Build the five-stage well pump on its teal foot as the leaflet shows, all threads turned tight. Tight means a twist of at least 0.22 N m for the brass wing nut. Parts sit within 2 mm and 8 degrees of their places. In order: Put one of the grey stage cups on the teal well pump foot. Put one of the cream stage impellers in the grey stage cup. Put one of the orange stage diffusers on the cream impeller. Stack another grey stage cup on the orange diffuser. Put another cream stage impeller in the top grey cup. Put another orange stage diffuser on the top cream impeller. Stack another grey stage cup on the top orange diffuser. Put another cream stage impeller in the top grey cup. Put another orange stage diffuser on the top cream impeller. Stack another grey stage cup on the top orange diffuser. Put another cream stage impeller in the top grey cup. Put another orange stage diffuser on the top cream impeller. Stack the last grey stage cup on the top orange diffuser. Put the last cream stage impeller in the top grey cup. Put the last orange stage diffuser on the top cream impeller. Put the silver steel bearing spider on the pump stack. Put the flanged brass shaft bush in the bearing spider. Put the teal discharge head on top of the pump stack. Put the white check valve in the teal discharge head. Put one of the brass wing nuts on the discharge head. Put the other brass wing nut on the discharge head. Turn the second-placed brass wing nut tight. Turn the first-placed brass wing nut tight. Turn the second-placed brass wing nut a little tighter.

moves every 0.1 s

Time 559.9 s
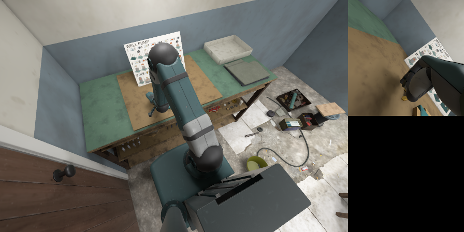C560 R461690393490591540442462573000t521544580i517547624m506543574e494565339 E476560

R500500500500500500500
R500500500
hold
R500498500
R500493500
R502487500
R505483500500501500500
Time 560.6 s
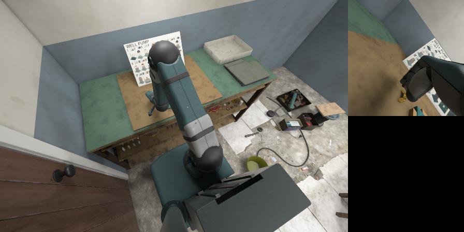C560 R461686393490591540442462573000t521544580i517547624m506543574e495563337 E476560

R510483501500502500500
R516485503500503500500
R518489503500504500500
R515492502500503500500
R511494502
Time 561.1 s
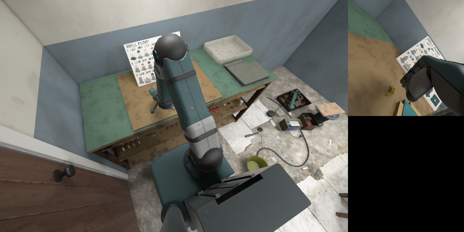C560 R468680394492591540446462575000t521544580i517547624m506543574e500556334 E476560

R507497501500501499500
R504498501
hold
hold
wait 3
R501502502500502503500
